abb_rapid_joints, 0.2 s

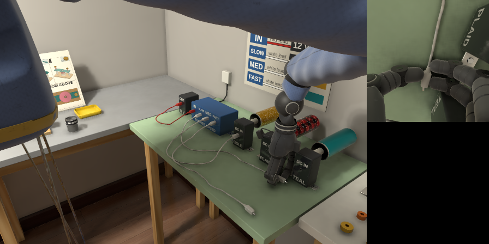R joints 74 43 -103 92 -66 -13 127, 739 -286 2, 1 0 -100, 98 20 1, 8, tips 0 -18 158, 15 13 160, -15 13 160. Torso joints 859. Base. Camera 54 -701 586, 54 71 -45, 79 -61 -2
MoveAbsJ [74.3,42.5,-103.3,92.1,-66.0,-13.0,127.0], vmax, fine, tool0;
g_MoveTo 8.1;
Set_thumb [0.0,-17.8,158.4];
Set_index [15.2,12.5,160.2];
Set_middle [-15.2,13.0,160.1];
Set_torso [859.1];
Set_base [0.0,0.0,0.0];

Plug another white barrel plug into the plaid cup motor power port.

MoveAbsJ [74.0,42.5,-103.5,92.0,-65.9,-13.0,126.9], vmax, fine, tool0;
g_MoveTo 0.0;
Set_thumb [0.0,-4.6,151.4];
Set_index [15.2,2.1,154.7];
Set_middle [-15.2,2.5,154.6];
